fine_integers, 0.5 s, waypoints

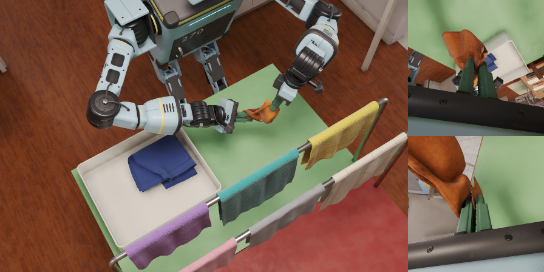R 464 -39 968, 23 83 -51, 48 -56 -68, 4. L 538 2 1104, -11 -40 -91, 62 -74 26, 8. Base. Camera 1141 -568 2372, -43 22 -87, 52 85 -4
46429,-3929,96769,-21196,-4118,-5540,362,53750,182,110421,26216,8779,-3336,789,0,0,0

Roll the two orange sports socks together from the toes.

46472,-3932,96759,-19134,-12483,-9747,0,54155,-222,108603,24969,12436,-4099,825,0,-21,0
